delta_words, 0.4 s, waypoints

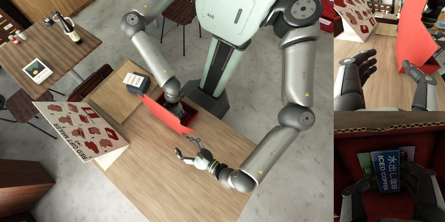R -11 859 320, 0 100 -2, 79 -1 -61, 49, tips 0 -37 144, 23 29 146, 0 29 146, -23 30 146. L 38 754 115, -72 35 60, 63 -4 78, 59, tips 0 39 145, 23 -38 146, 0 -37 146, -23 -38 147. Base. Camera 894, -6 93 36, 100 6 0

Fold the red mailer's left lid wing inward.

R left 1 down 9 away 2 tipaway 0 close 14t500532490i500483496m500482496r500482496 L right 19 up 5 away 60 tipnear 2 cw 1 tipleft 1 open 1t500501500i500500500r500501500 B500500500
